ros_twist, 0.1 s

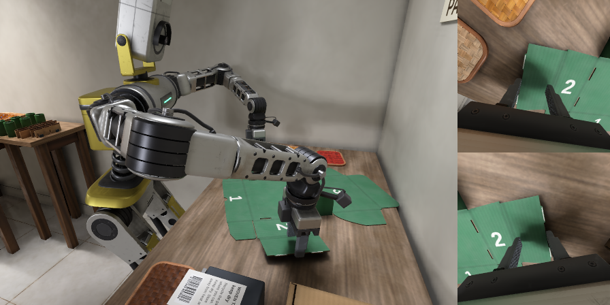R 467 -295 36, -1 10 -100, 14 -99 -10, 51. L 398 200 37, 2 -10 -100, 14 -99 10, 50. Base. Camera 351 -780 465, -7 92 -38, 100 6 -3

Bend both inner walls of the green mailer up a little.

right_twist: {linear: {x: 0.001, y: -0.002, z: -0.058}, angular: {x: 0.00, y: 0.00, z: 0.00}}
right_gripper: {position: 0.051}
left_twist: {linear: {x: -0.004, y: 0.001, z: -0.062}, angular: {x: -0.01, y: -0.04, z: 0.00}}
left_gripper: {position: 0.050}
cmd_vel: {linear: {x: 0.000, y: 0.000}, angular: {z: 0.00}}
